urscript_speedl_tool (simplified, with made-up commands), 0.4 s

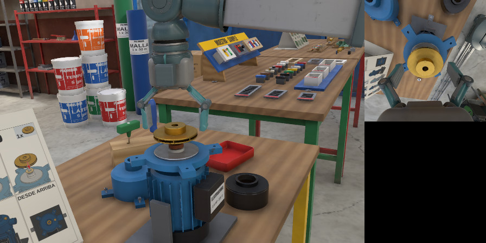R -24 214 609, 0 100 0, 97 0 -25, 96. Base. Camera 451, -2 31 95, 100 5 0

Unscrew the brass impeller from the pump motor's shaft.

speedl(in_tool([0.000, 0.000, -0.018, 0.00, 0.00, 2.18]), a=5)
rq_move(0)
set_base([0.000, 0.000, 0.000])
